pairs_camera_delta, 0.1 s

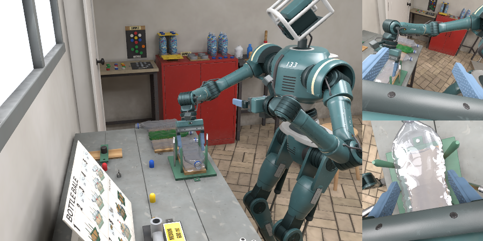R 44 118 1457, 9 99 -4, -98 9 -18, 83. L 245 -71 1239, -34 -18 92, 94 -10 33, 110. Base. Camera 728, -2 -93 -36

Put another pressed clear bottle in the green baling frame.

R: position x=+1 y=+21 z=+7 rotation rx=-0.1 ry=+0.1 rz=+0.1 grip=-1 | L: position x=+0 y=+0 z=+0 | base forward=+0 left=+0 turn_left=+0.0
